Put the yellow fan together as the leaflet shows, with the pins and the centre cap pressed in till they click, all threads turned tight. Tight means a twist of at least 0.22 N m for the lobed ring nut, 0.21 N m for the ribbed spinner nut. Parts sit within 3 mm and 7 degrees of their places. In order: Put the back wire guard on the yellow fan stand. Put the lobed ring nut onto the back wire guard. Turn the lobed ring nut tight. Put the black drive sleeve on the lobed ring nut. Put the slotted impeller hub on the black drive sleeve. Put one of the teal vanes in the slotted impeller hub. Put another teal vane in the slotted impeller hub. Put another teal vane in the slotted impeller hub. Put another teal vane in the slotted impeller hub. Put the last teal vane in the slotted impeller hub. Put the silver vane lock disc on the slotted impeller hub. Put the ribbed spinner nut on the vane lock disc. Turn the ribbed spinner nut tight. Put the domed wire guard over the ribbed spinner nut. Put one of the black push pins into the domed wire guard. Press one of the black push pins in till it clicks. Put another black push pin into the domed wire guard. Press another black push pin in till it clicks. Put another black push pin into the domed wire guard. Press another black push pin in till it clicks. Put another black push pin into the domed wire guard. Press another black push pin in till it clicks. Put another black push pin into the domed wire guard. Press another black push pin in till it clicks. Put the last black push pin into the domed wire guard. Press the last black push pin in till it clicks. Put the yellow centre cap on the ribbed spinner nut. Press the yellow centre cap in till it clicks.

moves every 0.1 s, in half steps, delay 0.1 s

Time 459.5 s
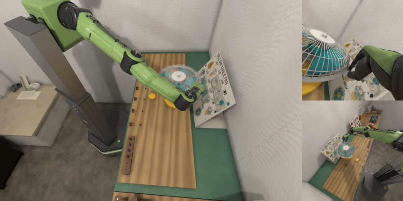C552 R551671391526591533557458571007t515529624i516558624m507543574r490540566e473612391

Ri499502501
R506516499i499504501
Ri498504501
R506516499497500500500i499503500
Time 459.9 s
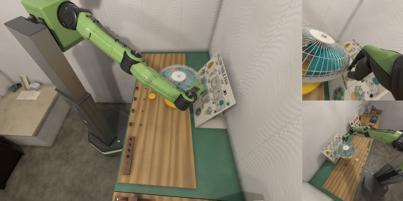C552 R551671391525591533557458571008t515529624i516561625m507543574r490540566e473612391

hold
hold
hold
R497514498499502502500i500495499
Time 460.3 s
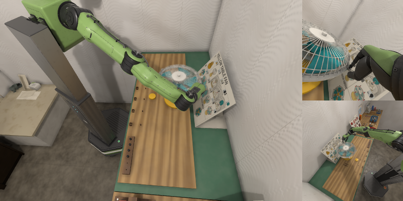C552 R552672391526591532556459571012t515529624i514568626m507543574r490540566e473612391

R495520496i500494499
R494524495499502502500i501492499
R495528494499504502500i501490499
R495532494i501487498
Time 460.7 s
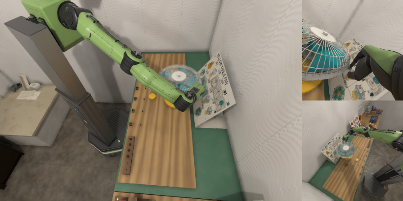C552 R551673391527591532557458571014t515529624i514573626m507543574r490540566e472613391

R495536494499504504500i502484498
R496536492i502481497
R496534492i503477497
R499530494496502505500i503479496
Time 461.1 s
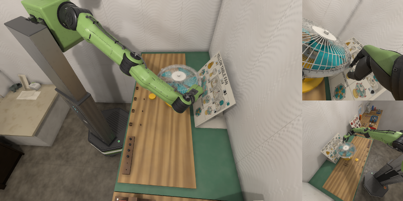C552 R550674390528590533558457570014t515529624i514573626m507543574r490540566e472615391

Ri503477495m499500501
Ri504475495
R499530494i504474494
Ri504473493
Ri504472493
Ri505470492
